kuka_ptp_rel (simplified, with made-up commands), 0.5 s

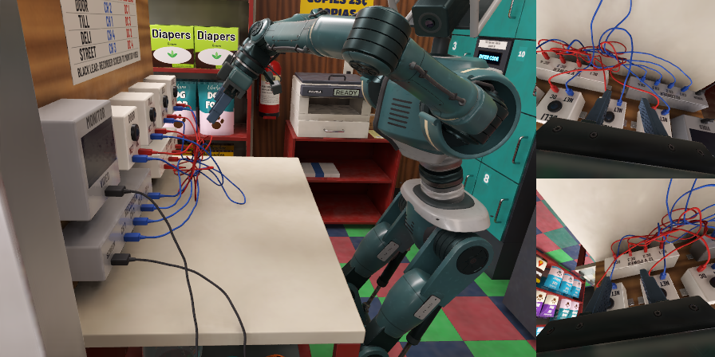R joints 129 38 -121 100 -91 62 -118, 572 -186 248, 57 -1 -82, 2 100 1, 50. L joints 119 24 -105 92 -96 72 -110, 573 69 253, 57 -2 -82, 1 100 -1, 50. Torso joints 402. Base. Camera 517 938 456, -8 -92 -38, -100 7 4

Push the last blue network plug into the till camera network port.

END
